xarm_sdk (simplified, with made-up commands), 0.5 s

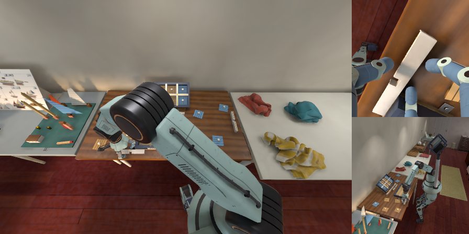R 355 424 23, -3 1 -100, 97 -24 -3, 49, tips 0 -34 146, 27 17 146, -26 17 146. Base. Camera 43 193 713, 56 -14 -82, -24 -97 0
arm.set_servo_cartesian([355.0, 424.1, 22.6, -178.3, -0.2, 76.3])
arm.set_gripper_position(291)
arm.move_thumb(0.0, -34.2, 146.2)
arm.move_index(26.6, 16.8, 146.1)
arm.move_middle(-26.4, 16.9, 146.2)
base.move(0.0, 0.0, 0.0)

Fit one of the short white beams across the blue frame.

arm.set_servo_cartesian([321.2, 381.4, 72.5, -178.8, -0.2, 75.8])
arm.set_gripper_position(263)
arm.move_thumb(0.0, -29.2, 146.3)
arm.move_index(23.8, 13.7, 146.6)
arm.move_middle(-23.8, 13.7, 146.6)
